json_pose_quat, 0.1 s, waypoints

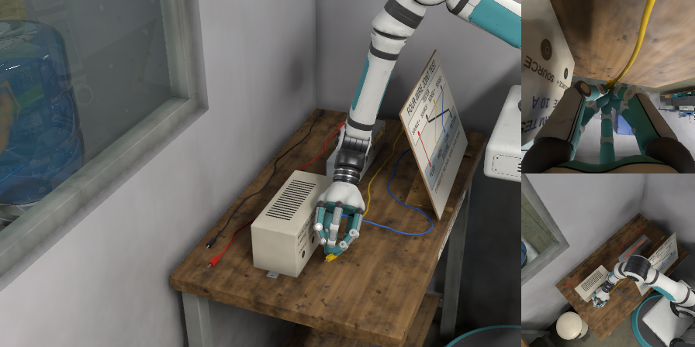R 448 355 72, -7 72 -69, -73 44 52, 8, tips 0 -15 147, 10 1 146, 2 8 143, -9 8 145, -4 -3 142. Base. Camera -12 1611 1069, 38 -77 -51, -91 -42 -5
{"arm": {"position": [0.448, 0.355, 0.072], "rotation": [0.129, -0.380, 0.838, 0.370], "gripper": 0.008, "thumb": [0.000, -0.015, 0.147], "index": [0.010, 0.001, 0.146], "middle": [0.002, 0.008, 0.143], "ring": [-0.009, 0.008, 0.145], "little": [-0.004, -0.003, 0.142]}, "base": [0.000, 0.000, 0.000]}

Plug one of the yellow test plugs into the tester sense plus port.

{"arm": {"position": [0.444, 0.353, 0.073], "rotation": [0.130, -0.365, 0.845, 0.369], "gripper": 0.000, "thumb": [0.000, -0.005, 0.142], "index": [-0.002, 0.001, 0.139], "middle": [0.000, 0.000, 0.138], "ring": [-0.001, 0.002, 0.139], "little": [0.001, 0.001, 0.138]}, "base": [0.001, 0.001, 0.000]}
